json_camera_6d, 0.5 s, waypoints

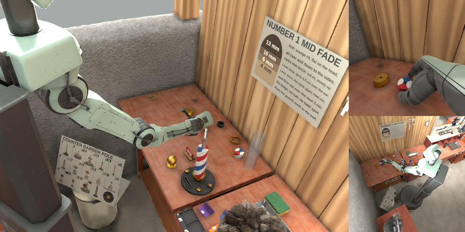R 136 27 1625, -22 19 96, 87 -39 28, 25, tips 21 25 149, 20 86 150, 8 52 82, -13 48 73. Base. Camera 1836, 5 -77 -64
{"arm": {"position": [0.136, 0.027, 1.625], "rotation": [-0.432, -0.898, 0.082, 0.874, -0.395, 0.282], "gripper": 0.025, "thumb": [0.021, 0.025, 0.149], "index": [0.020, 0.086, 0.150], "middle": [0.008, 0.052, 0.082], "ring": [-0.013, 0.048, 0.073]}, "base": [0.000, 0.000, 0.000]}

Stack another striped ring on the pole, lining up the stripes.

{"arm": {"position": [0.136, 0.011, 1.612], "rotation": [-0.433, -0.898, 0.082, 0.874, -0.396, 0.281], "gripper": 0.010, "thumb": [0.021, 0.031, 0.148], "index": [0.021, 0.079, 0.149], "middle": [0.009, 0.053, 0.078], "ring": [-0.013, 0.050, 0.069]}, "base": [0.000, 0.000, 0.000]}
